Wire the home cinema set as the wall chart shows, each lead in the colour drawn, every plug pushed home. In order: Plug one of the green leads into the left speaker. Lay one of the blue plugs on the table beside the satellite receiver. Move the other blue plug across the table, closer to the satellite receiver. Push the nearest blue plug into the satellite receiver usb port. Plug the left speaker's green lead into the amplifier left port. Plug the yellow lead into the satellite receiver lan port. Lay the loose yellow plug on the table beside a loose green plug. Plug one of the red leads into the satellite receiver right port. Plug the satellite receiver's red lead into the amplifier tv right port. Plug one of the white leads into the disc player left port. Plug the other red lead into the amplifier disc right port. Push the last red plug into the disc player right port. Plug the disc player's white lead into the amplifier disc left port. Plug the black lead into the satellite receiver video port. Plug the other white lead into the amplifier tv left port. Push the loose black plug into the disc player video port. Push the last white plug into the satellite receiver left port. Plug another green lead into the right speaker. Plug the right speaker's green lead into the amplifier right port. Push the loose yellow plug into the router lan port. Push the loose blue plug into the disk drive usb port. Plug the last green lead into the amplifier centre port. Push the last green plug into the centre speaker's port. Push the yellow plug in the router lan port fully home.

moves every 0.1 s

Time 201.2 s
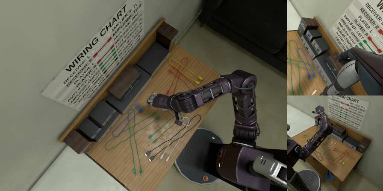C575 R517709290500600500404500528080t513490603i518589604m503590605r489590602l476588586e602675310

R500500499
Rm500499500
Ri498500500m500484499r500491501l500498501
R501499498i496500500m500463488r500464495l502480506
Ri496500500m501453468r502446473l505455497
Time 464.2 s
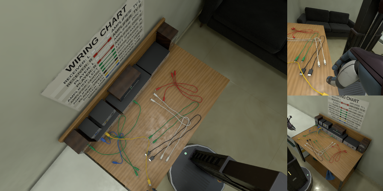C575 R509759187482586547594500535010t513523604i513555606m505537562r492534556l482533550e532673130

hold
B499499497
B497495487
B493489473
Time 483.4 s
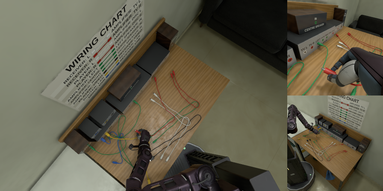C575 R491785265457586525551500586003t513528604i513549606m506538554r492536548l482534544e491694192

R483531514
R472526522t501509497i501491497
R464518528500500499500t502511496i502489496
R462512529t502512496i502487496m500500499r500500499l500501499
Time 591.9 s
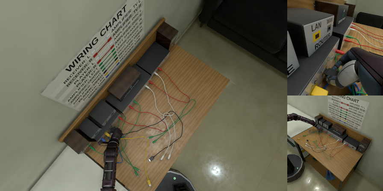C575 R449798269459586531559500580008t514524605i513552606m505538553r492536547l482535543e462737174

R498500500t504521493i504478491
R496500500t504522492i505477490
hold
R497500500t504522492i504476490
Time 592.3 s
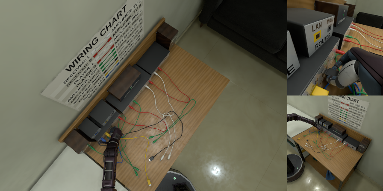C575 R449798269459586531560500580008t513524604i513552606m505538553r492536547l482535543e463737174

Ri505476490
hold
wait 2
Rt505523491i505475489
R497501500
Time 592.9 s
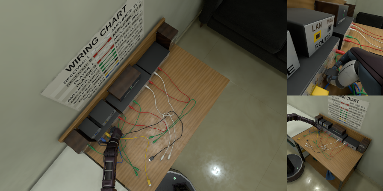C575 R449798269459586531560500580007t513525604i513552606m505538553r492536547l482535543e463737174

hold
hold
hold
R495501500t505525490i505473487
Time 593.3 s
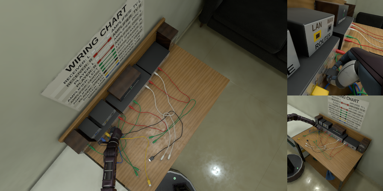C575 R449798269459586531560500580007t513525604i513552606m505538553r492536547l482535543e463737174

R494501500t505527489i506471486
hold
Rt506527489
hold
hold
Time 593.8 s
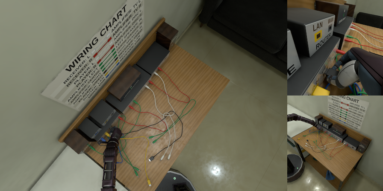C575 R448798269459586531560499580007t513525604i513552606m505538553r492536547l482535543e463738174

R494501500t506529487i507469484
R493501500t506530486i507468482
hold
R494501500
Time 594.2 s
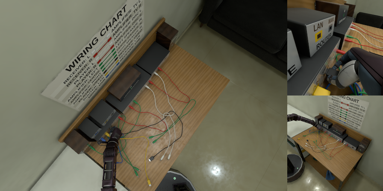C575 R448798269459586531560499580007t513526604i513553606m505538553r492536547l482535543e463738174

hold
hold
R493501501
R491501501
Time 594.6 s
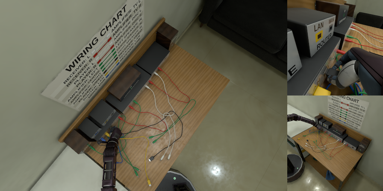C575 R448798270459586531560499580007t512526604i513553606m505538553r492536547l482535543e463738174

hold
hold
hold
R492502500t509531485i508464480
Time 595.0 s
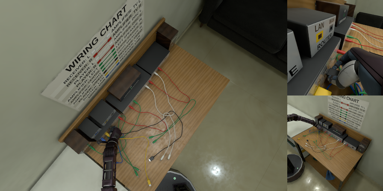C575 R448798270459586531560500580006t511526604i513553606m505538553r492536547l482535543e463738175

R491502500t509532484i508464479
R491502501t505533483i508463478
hold
hold
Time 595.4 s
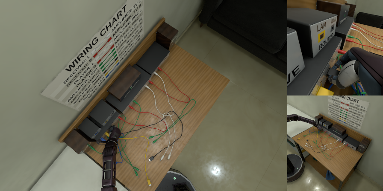C575 R447798270459586531560500580006t511527603i512554606m505538553r492536547l482535543e463739175

hold
R493501499
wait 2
R497501499t503517494i504479492
R501500499500499500500t500499500i500499500
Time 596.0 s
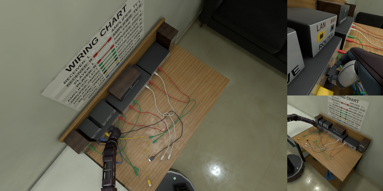C575 R447798270459586531560500580006t511527604i513555606m505538553r492536547l482535543e463739175

R502500499t500498500i500502500
R502499498t499496500i499504500
R504497497499500500500t500491500i500509499m500500502r500500501l500500501
R505493496499501499500m500500503r500499504l500498504
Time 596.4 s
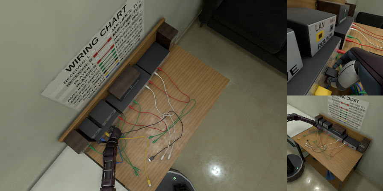C575 R448798269459586530560500580016t511520604i512561606m505538554r492536548l482535544e463737174

R508488494t501494500i500504499m500500505r500499503l500499503
R510483492t501498501i500499500m500500505r500497504l501498504
R513479490t501500501m500500505r500498503l501499503
R515478489m500499504r500499503
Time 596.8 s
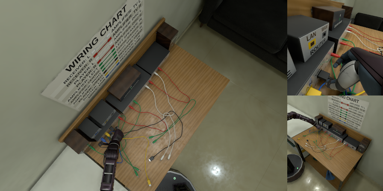C575 R452790266460586531560500580020t512517604i513562606m505537560r492533553l482533548e460732170

R510485492t501500500m500499503
Rr500500501l500500501
Rr500500501l500500501
hold
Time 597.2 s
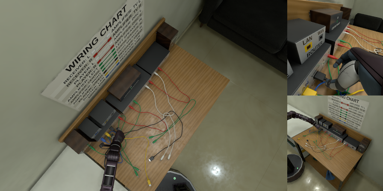C575 R454788265460586530560500580020t512517604i513562606m505536562r492533554l482533550e459730168

R501499499r500501501
hold
R504497497t500505500i500494500e499496500
R510493493
R517489487i500494500
